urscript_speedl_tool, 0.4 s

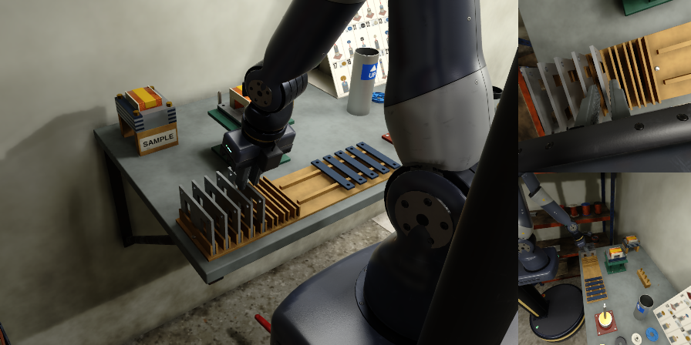R -14 482 664, -18 95 27, 83 0 56, 16. Base. Camera 566, 1 58 82, 100 -1 0

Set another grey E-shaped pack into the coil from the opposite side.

speedl(in_tool([-0.004, -0.002, 0.011, 0.00, 0.00, 0.00]), a=5)
rq_move(217)
set_base([0.000, 0.000, 0.000])
